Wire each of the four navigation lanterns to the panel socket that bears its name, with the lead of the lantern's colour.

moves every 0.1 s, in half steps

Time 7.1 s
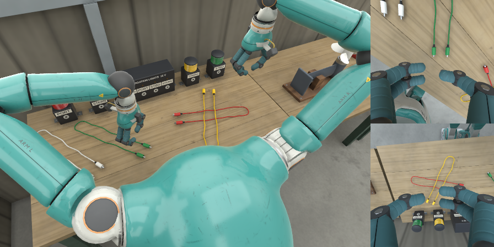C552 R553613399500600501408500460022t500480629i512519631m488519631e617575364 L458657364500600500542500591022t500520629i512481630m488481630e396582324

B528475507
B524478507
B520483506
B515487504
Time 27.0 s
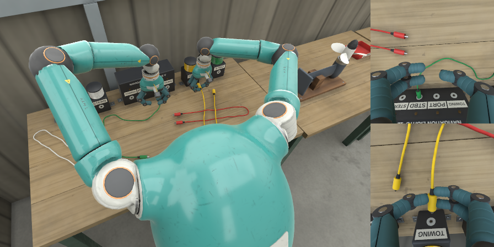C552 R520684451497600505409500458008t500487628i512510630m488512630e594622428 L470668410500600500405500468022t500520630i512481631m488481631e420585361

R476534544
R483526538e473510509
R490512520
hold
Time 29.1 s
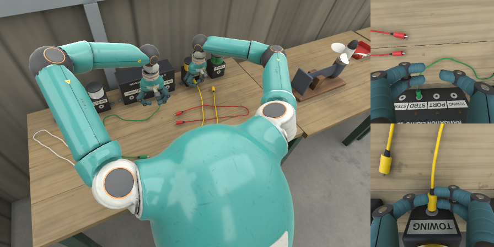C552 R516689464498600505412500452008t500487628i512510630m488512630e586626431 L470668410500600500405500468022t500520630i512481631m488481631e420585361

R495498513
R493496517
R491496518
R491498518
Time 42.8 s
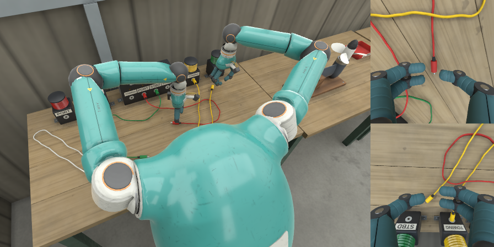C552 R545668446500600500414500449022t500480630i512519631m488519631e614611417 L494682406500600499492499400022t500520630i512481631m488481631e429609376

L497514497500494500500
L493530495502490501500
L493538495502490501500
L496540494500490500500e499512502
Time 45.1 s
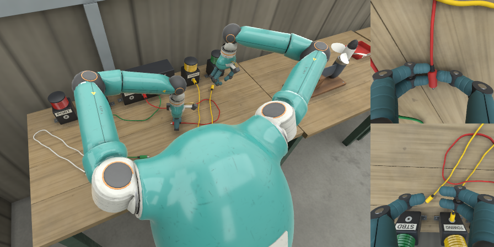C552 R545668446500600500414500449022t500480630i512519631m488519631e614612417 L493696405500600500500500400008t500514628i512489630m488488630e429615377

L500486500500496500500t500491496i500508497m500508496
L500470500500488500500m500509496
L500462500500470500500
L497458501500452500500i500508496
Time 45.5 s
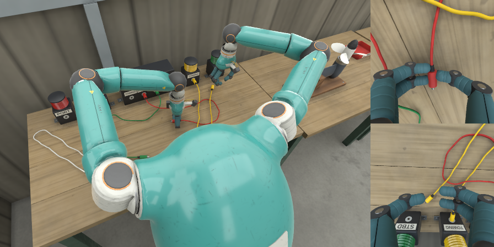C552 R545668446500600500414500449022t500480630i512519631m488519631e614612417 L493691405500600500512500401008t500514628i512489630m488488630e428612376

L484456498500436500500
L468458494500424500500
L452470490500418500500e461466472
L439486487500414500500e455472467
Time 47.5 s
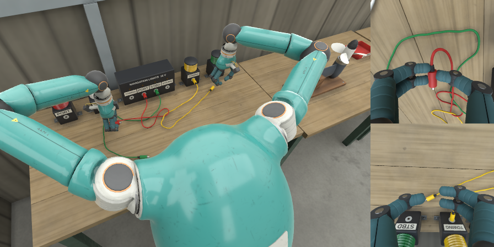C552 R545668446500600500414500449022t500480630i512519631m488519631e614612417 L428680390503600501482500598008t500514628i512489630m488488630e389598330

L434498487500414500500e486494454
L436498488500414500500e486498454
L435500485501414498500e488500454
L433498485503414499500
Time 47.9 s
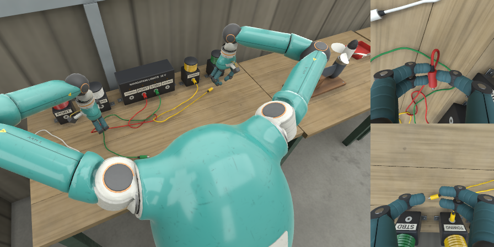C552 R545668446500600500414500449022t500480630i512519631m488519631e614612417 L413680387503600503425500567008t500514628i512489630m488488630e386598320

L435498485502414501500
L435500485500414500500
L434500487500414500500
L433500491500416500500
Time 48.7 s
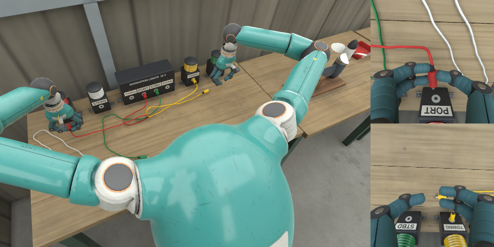C552 R545668446500600500414500449022t500480630i512519631m488519631e614612417 L386682385498600505409500459008t500514628i512489630m488488630e384600313

L465532546
L478524539
L490514520
hold
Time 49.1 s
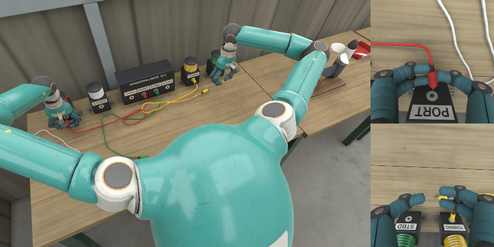C552 R545668446500600500414500449022t500480630i512519631m488519631e614612417 L379688394497600504410499457008t500514628i512489630m488488630e385603322

hold
hold
L499500502
L499500504501504498500
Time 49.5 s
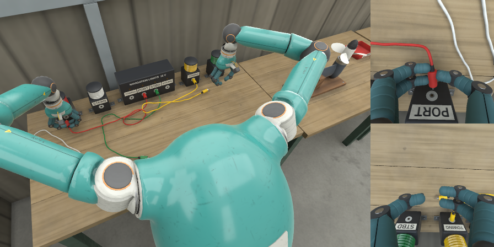C552 R545668446500600500414500449022t500480630i512519631m488519631e614612417 L379688394497600505410499457008t500514628i512489630m488488630e385603322

L495500507501508498500
L495500507500510500500
L495500507500512500500
L495500507500510500500
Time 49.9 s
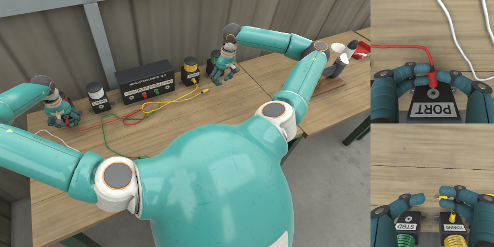C552 R545668446500600500414500449022t500480630i512519631m488519631e614612417 L378688396498600505407500464008t500514628i512489630m488488630e385603323

L495500507500510500500
L495498509
L494498510
L496500511
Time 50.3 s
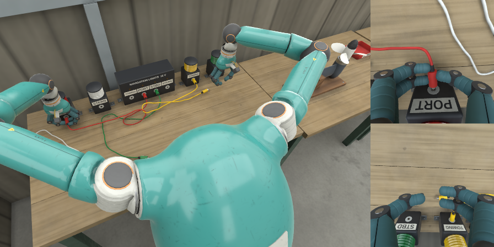C552 R545668446500600500414500449022t500480630i512519631m488519631e614612417 L377688397499600505405500468008t500514628i512489630m488488630e386604325

L496500509
L496498509
L496498511
L492498514
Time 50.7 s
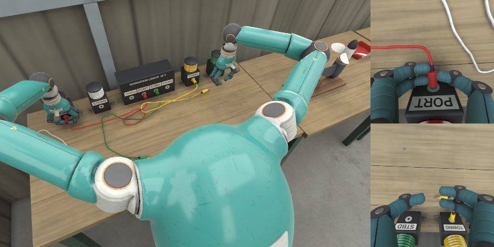C552 R545668446500600500414500449022t500480630i512519631m488519631e614612417 L377688399499600505405500468008t500514628i512489630m488489630e386605327

L492498516
L493498517
L493498517
hold
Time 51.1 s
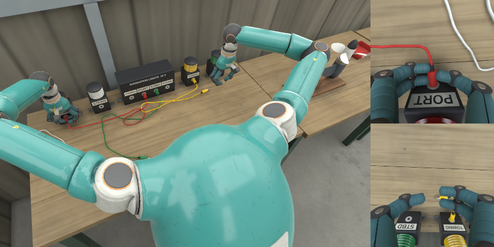C552 R545668446500600501414500449022t500480630i512519631m488519631e614612417 L376688400499600504405500468008t500514628i512489630m488488630e386605328

hold
L492498514
hold
R499502504498504499500 Lt500492496i500507497m500508497
R493506508498520499500 L496498509t500497499i500503499m500503499
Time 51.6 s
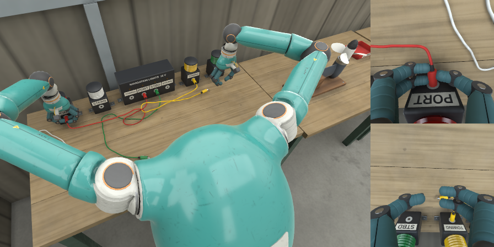C552 R545668446500600500413500450022t500480630i512519631m488519631e614612417 L376688400499600505405500468008t500514628i512489630m488488630e386605328

R485512511500540500500 L499500502501500498500t500501500i500499500m500499500
R480518514500558500500 L499500502t500502500i500498500m500498500
R479520515498572499500 L499498502t500503500i500497500m500497500
R476520517498580499500 L501484498t500504500i500496500m500496500
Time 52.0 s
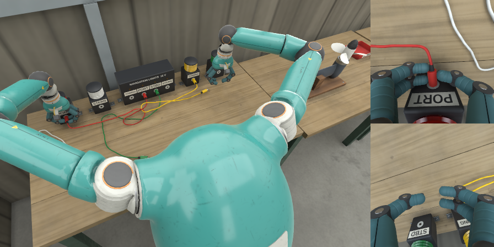C552 R542671448500600500402500482022t500480630i512519631m488519631e611614420 L376688400500600505405501468012t500516629i512487630m488487631e386605328

R474522518501586498500e474510518 L503466493t500505500i500494500m500495499
R474522518501588498500e472508517 L510456474t500503500
R474522518500588500500e473508515 L519454456m500497500
R474522518500588500500 L529456436
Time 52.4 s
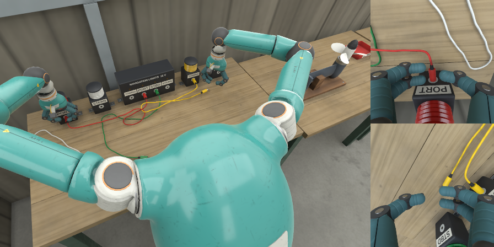C552 R535676452500600499415500553022t500480630i512519631m488519631e604617424 L378679395499600505405501468021t500520629i512482630m488482630e385600320

R476524517501586498500 L536464419498500499500t500500501
R477520515500576500500 L535466421494500498500
R480514512500562500500 L530468434494500498500
R487512510500550500500 L522472449494500500500
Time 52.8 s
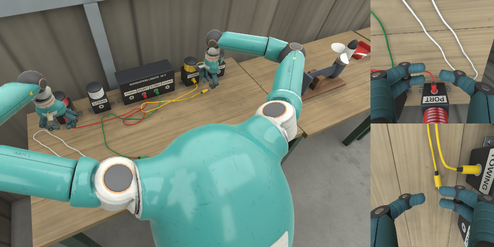C552 R531681456500600499458501591022t500480630i512519631m488519631e599620426 L386671378500600503405501468022t500520630i512481630m488481631e384598304

R491510507500536500500 L517478462494500498500
R494506504500520500500 L511488478
L503496493498500499500
hold
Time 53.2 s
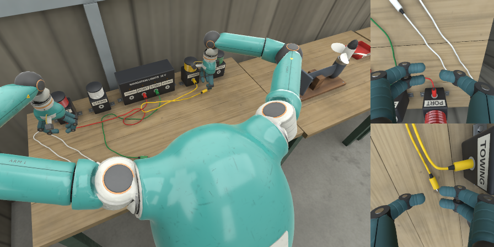C552 R529682457500600499475501597022t500480630i512519631m488519631e598621427 L389668373501600501405501468022t500520630i512481630m488481631e384597299

hold
R503518503500494500500
R506538507502488501500
R506548507502490501500
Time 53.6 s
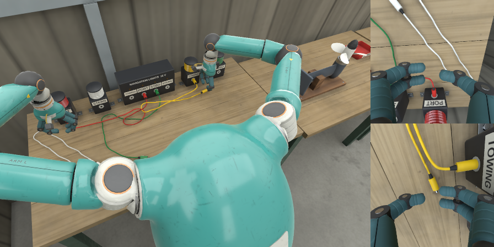C552 R530686457500600500470500595022t500480630i512519631m488519631e598623427 L388668373501600500405501468022t500520630i512481630m488481631e384597299

R502548505500492500500
R500540506
R501528503e497506503
R503516493502504501500 Le502498501
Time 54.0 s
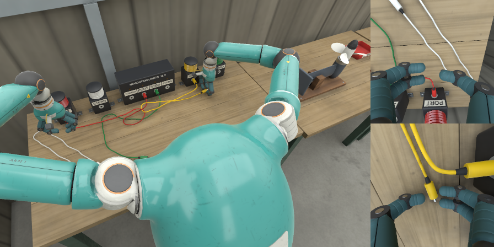C552 R530695458500600500467500594022t500480630i512519631m488519631e597626427 L388668373500600500405501468022t500520630i512481630m488481631e384598299

R505504481500508500500
R507496477500508500500
R506500472500506500500
R504500474500504500500
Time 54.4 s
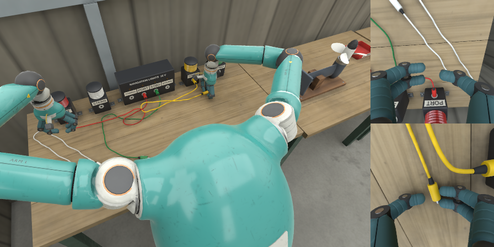C552 R531696453500600500472500596022t500480630i512519631m488519631e600625426 L389668373501600500405501468022t500520630i512481630m488481631e384597300

R503500475500504500500
R501500477500504500500
R498502478500504500500
R494504487
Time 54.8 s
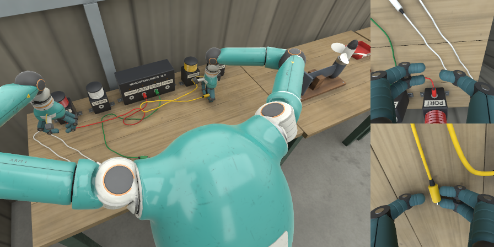C552 R532696449500600500474500597022t500480630i512519631m488519631e602625425 L389668373501600500405501468022t500520630i512481630m488481631e384597300

R493506497
R495504502
R497502501
Rm500501500
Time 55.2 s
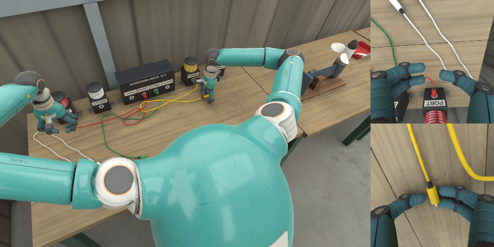C552 R530696448500600500475500597022t500480630i512519631m488518630e601625426 L389668373501600500405501468022t500520630i512481630m488481631e384597300

hold
hold
R497500490
R494498483i500501500
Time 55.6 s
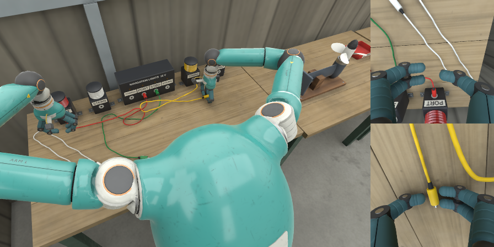C552 R530696447500600500475500597022t500480629i512519630m488519630e601625426 L389668373501600500405501468022t500520630i512481630m488481631e384597300

R493496480
R489498483
R487502489
R486506497
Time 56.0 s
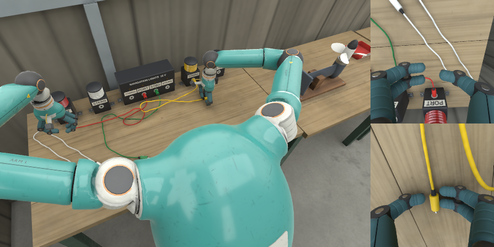C552 R528696443500600500475500597022t500480630i512520631m488519630e600626426 L389668373501600500405501468022t500520630i512481630m488481631e384597300

hold
hold
Ri500500501
hold
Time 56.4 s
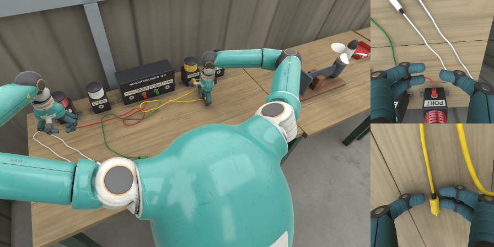C552 R527696443500600500475500597022t500480629i512519630m488519630e599626427 L389668373501600500405501468022t500520630i512481630m488481631e384597300

Rm500500501
R502500505t500499500
R505500510
R505502510
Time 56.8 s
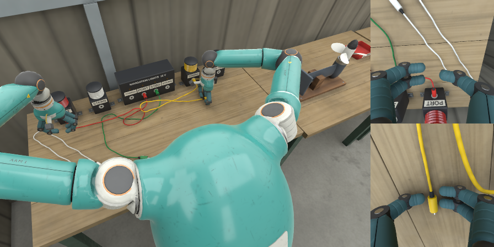C552 R528696445500600500475500597022t500479629i512519631m488519631e599626426 L388668373501600500405501468022t500520630i512481630m488481631e384597300

hold
hold
R502504501t500504500i500495500m500496500
Rt500505500m500495500
Rt500505500i500495500
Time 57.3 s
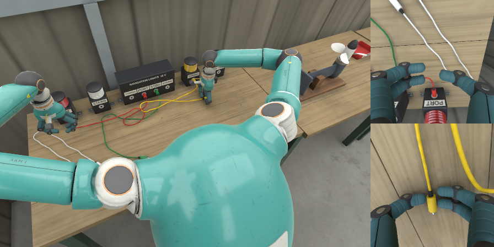C552 R528696445500600501475499597015t500483629i512515631m488515630e600626426 L388668373501600500405501468022t500520630i512481630m488481631e384597300

Rt500504500i500495500m500495500
Rt500503500i500495500m500495500
Rt500498500i500495500m500501500
Ri500495500m500501500
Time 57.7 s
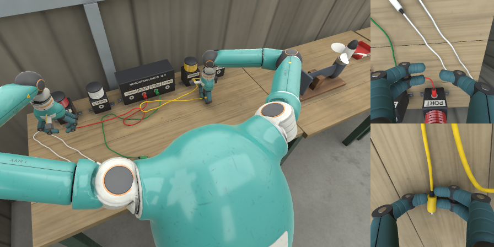C552 R528696445500600501475499597011t500484629i512510631m488513630e600626426 L388668373501600500405501468022t500520630i512481630m488481631e384597300

Rt500500499i500500499m500499500
R500502500t500505498i500499499m500496499
Rt500510495i500496497m500493497
R500500500t500511494i500493496m500491496
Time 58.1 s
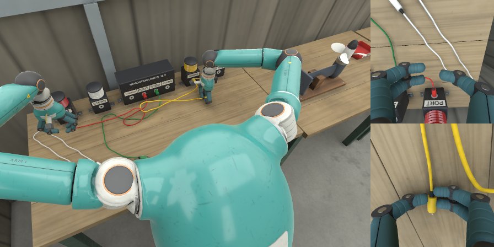C552 R528696445500600500475500597008t500486628i512510630m488512630e600626426 L388668373501600500405501468022t500520630i512481630m488481631e384597300

R500484500500498500500t500510495i500492496m500491496
R498464499500492500500
R493444497500476500500
R484434492501460498500t500510495i500492496m500491496
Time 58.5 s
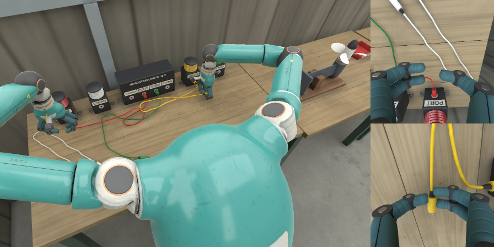C552 R527689445500600500467499594007t500486628i512509630m488512630e600623426 L389668373501600500405501468022t500520630i512481630m488481631e384597300

R451448477501448498500e457480516
R414470462501440498500e423494526
R393486456501434498500e403506529
R389496455501430498500e394510523
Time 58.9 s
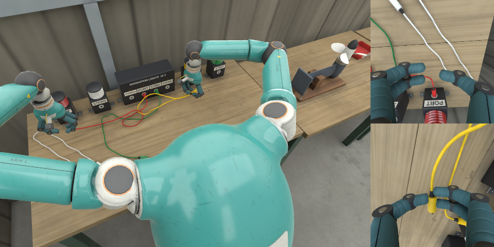C552 R508681437501600501424500566007t500486628i512509630m488512630e585621431 L388668373501600500405501468022t500520630i512481630m488481631e384597300

R390498453501430498500
R388496452502432501500
R390500451502434501500
R388498452502432501500
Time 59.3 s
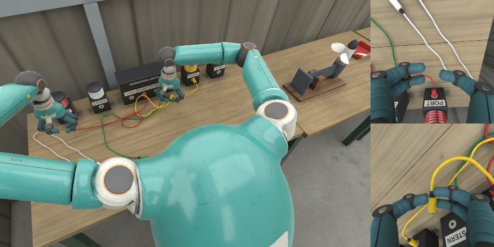C552 R486681427501600503403501525007t500486628i512509630m488512630e560624432 L389668373500600500405501468022t500520630i512481630m488481631e384597300

R388496452502432501500e390496481
R388498452503432503500e392494473
R390504464503432503500e400500465
R394512480501438503500e406506459
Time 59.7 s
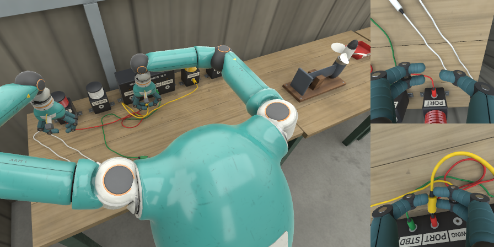C552 R458681417499600505405501468007t500486628i512509630m488512630e536624426 L389668373500600500405501468022t500520630i512481630m488481631e384597300

R412524511501462503500
R439534536
R463534546
R478528541
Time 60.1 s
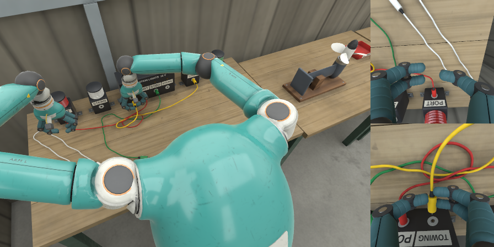C552 R446688424498600505409500457007t500486628i512509630m488512630e522627419 L388668373500600500405501468022t500520630i512481630m488481631e384597300

R491514524
R499504508
hold
hold
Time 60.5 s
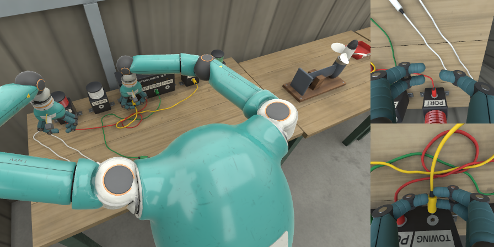C552 R445689426498600505409500458007t500486628i512509630m488512630e521628418 L389668373501600500405501468022t500520630i512481630m488481631e384597300

hold
R499498504500496500500
R496498509500494500500
R496498511500494500500
